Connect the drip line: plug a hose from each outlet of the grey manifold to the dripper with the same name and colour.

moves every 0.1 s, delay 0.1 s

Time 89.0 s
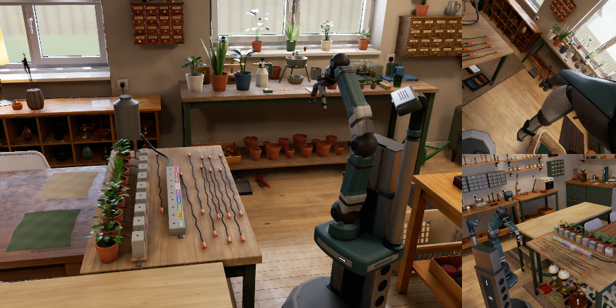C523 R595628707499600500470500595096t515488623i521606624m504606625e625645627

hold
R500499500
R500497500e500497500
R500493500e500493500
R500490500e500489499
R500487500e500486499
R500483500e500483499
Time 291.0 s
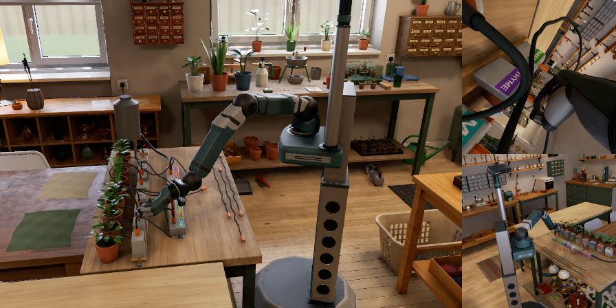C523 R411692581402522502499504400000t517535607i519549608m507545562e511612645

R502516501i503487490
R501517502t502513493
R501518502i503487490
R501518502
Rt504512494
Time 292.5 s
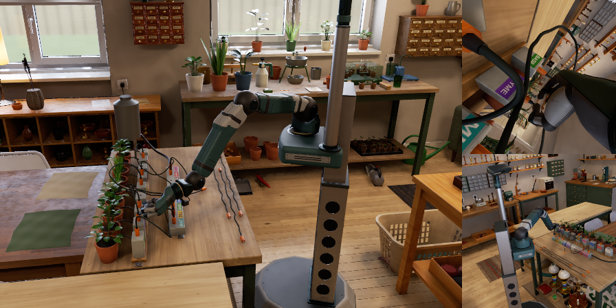C523 R416691581403523501500504400009t517529607i518564607m507543569e512608645

R505464500
R500455501m500501502
R500452501
R499457501
R500467500
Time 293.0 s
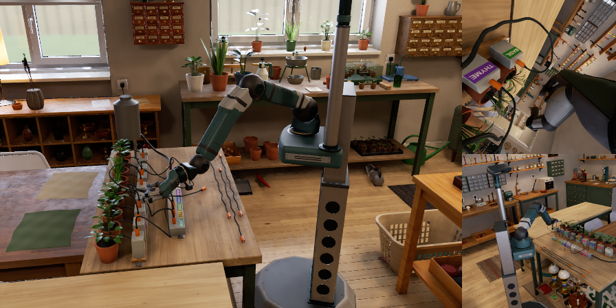C523 R419672581403522500501504400018t517524607i517570608m506544574e518592648

R499482500
hold
hold
hold
hold
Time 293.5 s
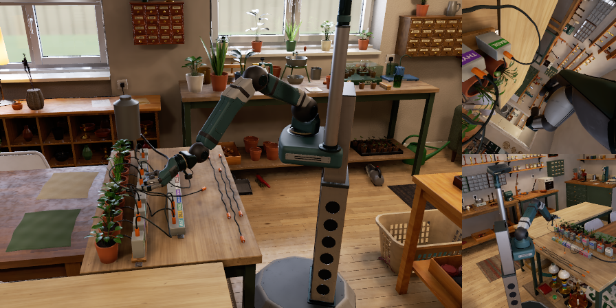C523 R419663581403523500501504400018t517524607i517570608m506544574e520586650

hold
hold
R501501501
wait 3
R502499504504500498500
R504499509508500495500
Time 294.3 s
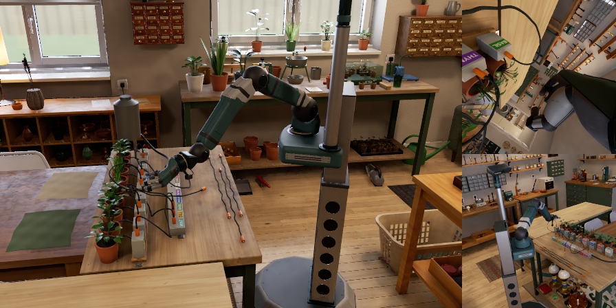C523 R419663581403523500501504400018t517524607i517570608m506544574e520586650

R507498514513499492500
R509498519517499489500
R510497523521498486500
R511497526524497484500
R512497528525495482500
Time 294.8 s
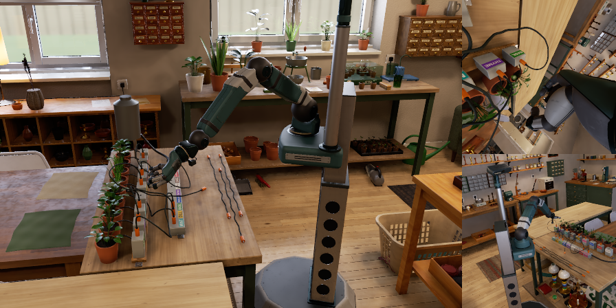C523 R423663589407537505506529405018t517524607i517570608m506544574e524578654

R512497529524495481500
R512497530523494480500
R512498531523494479500
R514498535522493478500
R516498541521494477500
